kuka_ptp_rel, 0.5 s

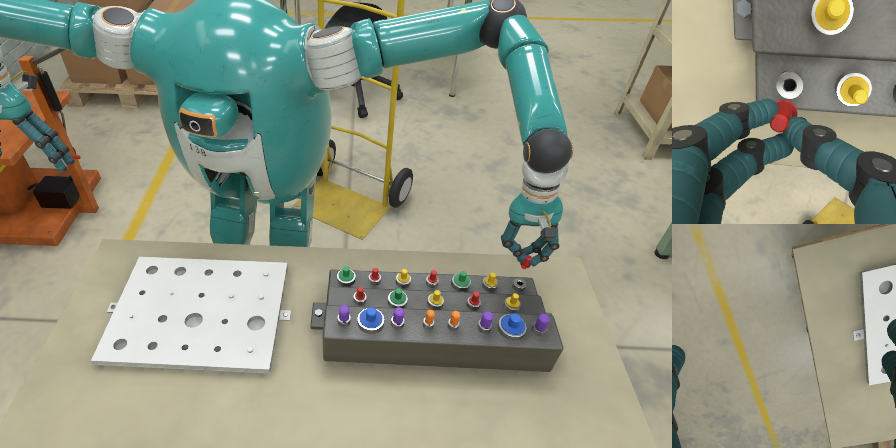R joints 95 93 -61 127 113 -95 -32, 340 -285 276, 0 0 -100, 0 100 0, 126, tips 0 -75 146, 12 74 147, -12 74 147. L joints 107 130 -119 101 -85 67 -92, 233 661 123, 3 11 -99, 17 -98 -10, 0, tips 0 8 145, 12 -12 147, -12 -1 143. Torso joints 470. Base. Camera 960 456 830, -71 -17 -69, -23 97 0

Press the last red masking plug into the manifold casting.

R: PTP_REL {A1 0.02, A2 -0.09, A3 0.00, A4 -0.05, A5 -0.02, A6 -0.04, A7 0.04}
L: PTP_REL {A1 -1.10, A2 -2.28, A3 -3.31, A4 0.27, A5 -1.92, A6 -6.08, A7 2.76}
